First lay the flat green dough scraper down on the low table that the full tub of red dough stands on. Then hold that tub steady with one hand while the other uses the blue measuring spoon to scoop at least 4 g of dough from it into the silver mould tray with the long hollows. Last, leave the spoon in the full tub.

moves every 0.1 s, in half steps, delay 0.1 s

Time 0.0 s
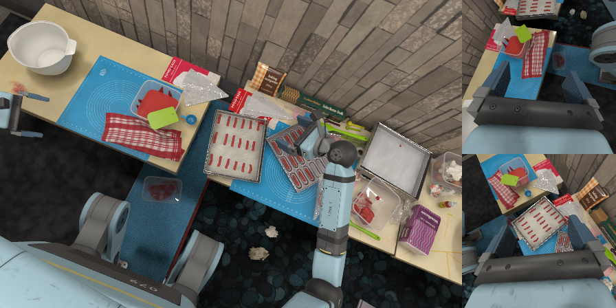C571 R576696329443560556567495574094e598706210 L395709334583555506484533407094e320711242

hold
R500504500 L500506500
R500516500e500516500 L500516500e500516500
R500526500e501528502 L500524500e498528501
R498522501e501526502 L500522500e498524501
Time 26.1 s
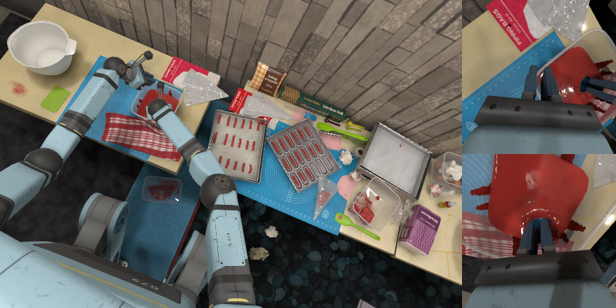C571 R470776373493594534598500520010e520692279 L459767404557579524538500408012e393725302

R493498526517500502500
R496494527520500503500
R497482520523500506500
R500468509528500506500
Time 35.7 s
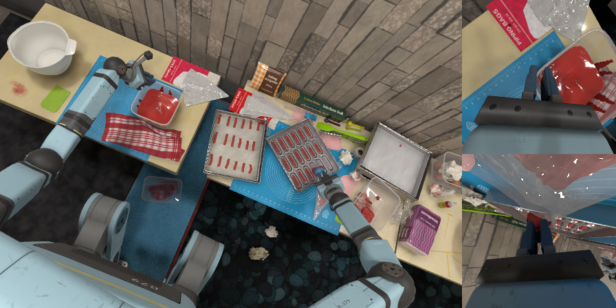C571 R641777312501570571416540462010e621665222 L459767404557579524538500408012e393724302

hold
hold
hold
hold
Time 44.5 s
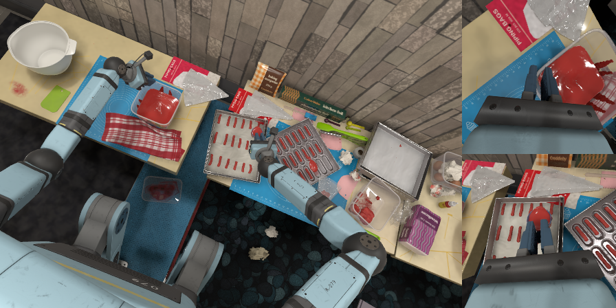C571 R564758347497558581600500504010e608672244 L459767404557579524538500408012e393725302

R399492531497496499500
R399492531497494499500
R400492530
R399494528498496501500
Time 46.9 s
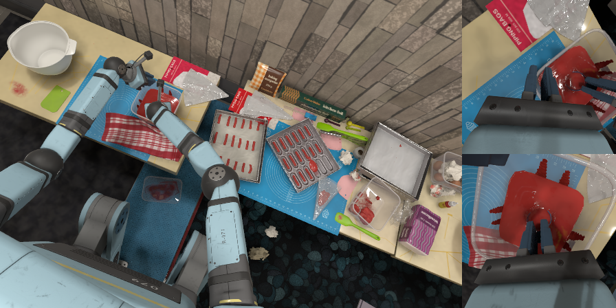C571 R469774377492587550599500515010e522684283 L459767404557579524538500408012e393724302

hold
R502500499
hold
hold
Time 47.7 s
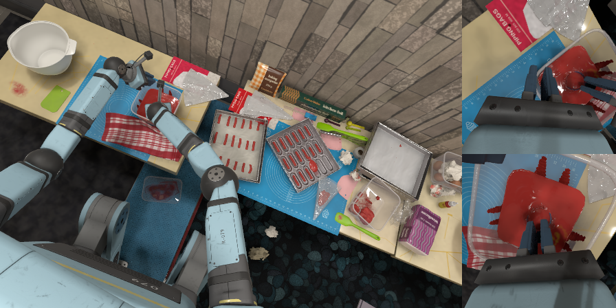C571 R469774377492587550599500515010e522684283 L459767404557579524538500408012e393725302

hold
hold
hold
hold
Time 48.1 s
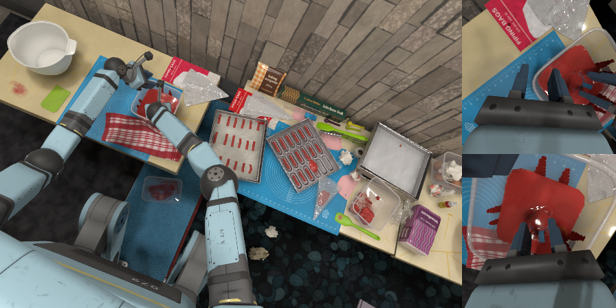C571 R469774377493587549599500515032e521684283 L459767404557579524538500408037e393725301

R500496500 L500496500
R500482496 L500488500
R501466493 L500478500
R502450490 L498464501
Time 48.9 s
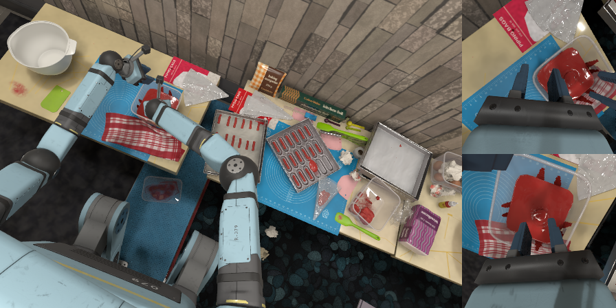C571 R471758372493587550599500515032e539668288 L457754403557579524538500408037e388725301

R533426447e582436502 L451454485
R533430447e577442496 L456464485
R528440454498500501500e563450492 L465472489
R521458466 L476480492
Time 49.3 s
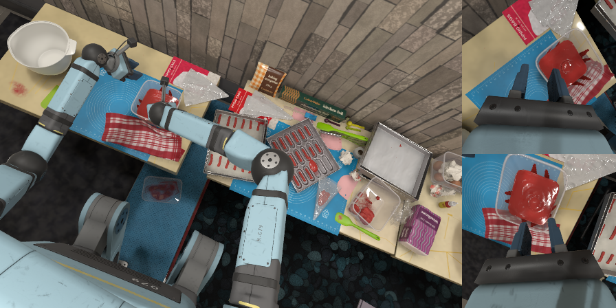C571 R478742361493586550599500515032e556655288 L447745400557579524538500408037e379725299

R514476479 L485488497
R506492490
hold
L500500500
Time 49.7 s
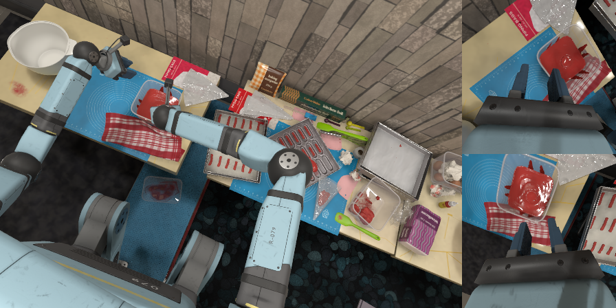C571 R480737357493587549599500515032e559653287 L444742399557579524538500408037e377725299

hold
hold
hold
hold
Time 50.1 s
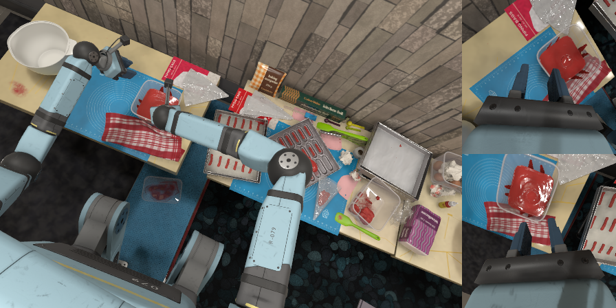C571 R480737357493587549599500515032e559653287 L444742399557579524538500408037e377725299

hold
hold
hold
hold
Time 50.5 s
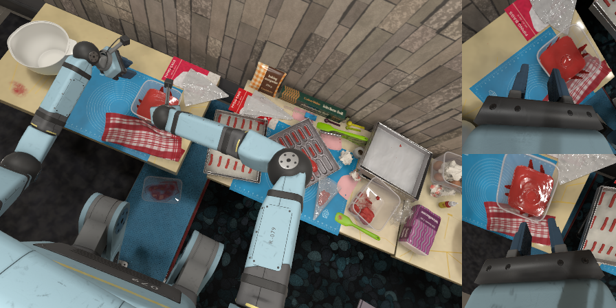C571 R480737357493587549599500515032e559653287 L444742399557579524538500408037e377725299

hold
hold
hold
hold
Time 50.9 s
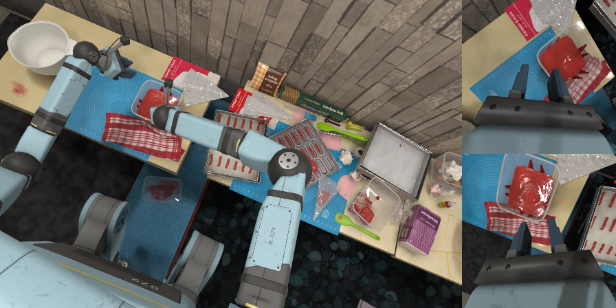C571 R480737357493587549599500515032e559653287 L444742399557579524538500408037e377725299

hold
hold
hold
hold
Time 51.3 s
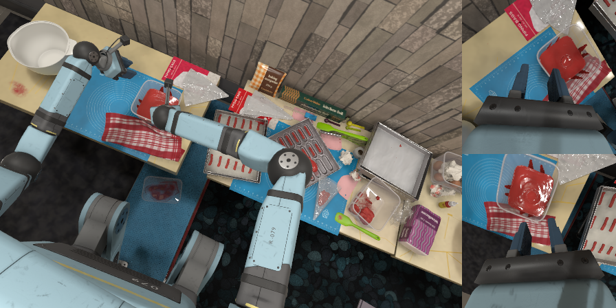C571 R480737357493587549599500515032e559653287 L444742399557579524538500408037e377725299

done
